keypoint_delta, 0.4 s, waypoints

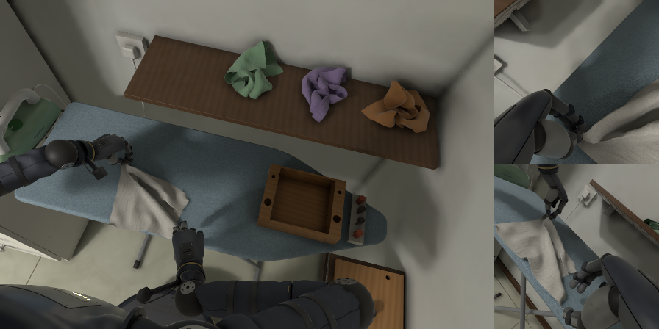R -114 899 234, -8 94 32, -17 -33 93, 29, tips 15 25 124, 23 68 125, 6 69 125, -10 40 66, -21 39 60. L -312 916 483, 12 99 2, -56 9 -82, 0, tips 13 -47 121, 23 -52 125, 7 -54 125, -10 -43 56, -22 -42 51. Base. Camera 1833, 6 88 47, 100 -7 0

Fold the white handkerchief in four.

R491505511506503486510504496t500500500i500500500m500500500r500500499l500500500 L500500500500500500500500500t508467479i495518491m497521487r500500500l500500500 B500500500
